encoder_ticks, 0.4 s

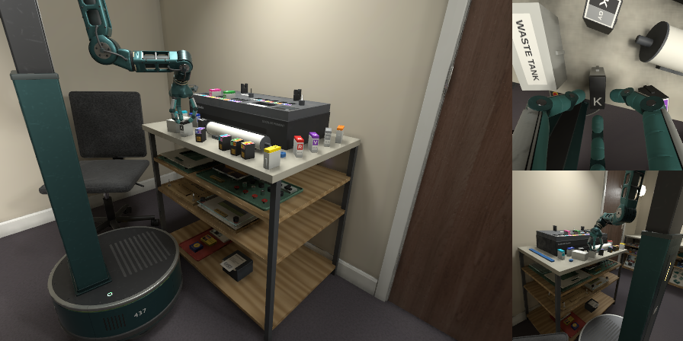R joints 24 -3 93 39 -101 78, 348 -44 858, 0 0 -100, -14 -99 0, 43, tips 0 -30 152, 26 15 153, -26 15 153. Torso joints 829. Base. Camera -142 -1149 1107, 58 71 -38, 78 -63 2
2319,2020,3108,2490,904,2937,43,0,-30,152,26,15,153,-26,15,153,829,0,0,2048

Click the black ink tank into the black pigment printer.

2318,2023,3070,2486,930,2913,43,0,-30,152,26,15,153,-26,16,153,829,0,0,2048
